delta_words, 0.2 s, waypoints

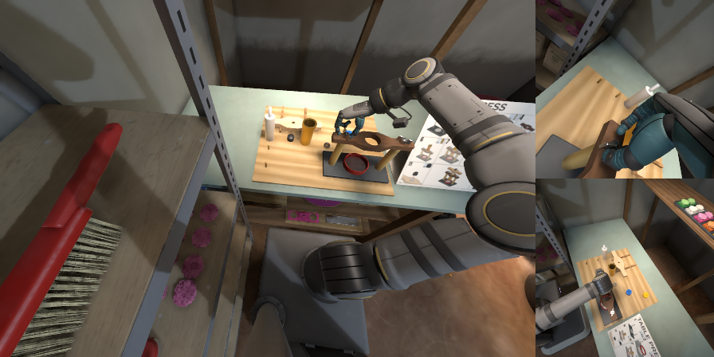R 237 412 414, 0 100 0, -94 0 34, 17, tips 13 13 104, 14 49 104, 5 37 61. Base. Camera 1393, 0 86 51, 100 0 0

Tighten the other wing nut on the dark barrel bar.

R right 4 away 1 ccw 4 close 5t500508499i500498500m500500502 B500500500
